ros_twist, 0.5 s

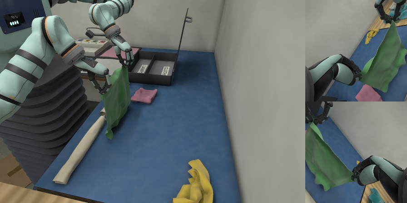R 381 -101 228, -1 0 -100, 99 17 -1, 0, tips 11 38 102, 18 46 105, 3 45 104. L 380 100 228, 0 0 -100, -97 24 0, 0, tips 13 -36 102, 18 -47 104, 3 -45 104. Base. Camera 662 -528 527, -21 79 -58, 97 25 0

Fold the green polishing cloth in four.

right_twist: {linear: {x: 0.049, y: 0.000, z: -0.053}, angular: {x: 0.00, y: 0.00, z: 0.00}}
right_gripper: {position: 0.000}
right_thumb: {thumb_x: 0.000, thumb_y: 0.000, thumb_z: 0.000}
right_index: {index_x: 0.000, index_y: 0.000, index_z: 0.000}
right_middle: {middle_x: 0.000, middle_y: 0.000, middle_z: 0.000}
left_twist: {linear: {x: 0.050, y: 0.000, z: -0.053}, angular: {x: 0.00, y: 0.00, z: 0.00}}
left_gripper: {position: 0.000}
left_thumb: {thumb_x: 0.000, thumb_y: 0.000, thumb_z: 0.000}
left_index: {index_x: 0.000, index_y: 0.000, index_z: 0.000}
left_middle: {middle_x: 0.000, middle_y: 0.000, middle_z: 0.000}
cmd_vel: {linear: {x: 0.000, y: 0.000}, angular: {z: 0.000}}
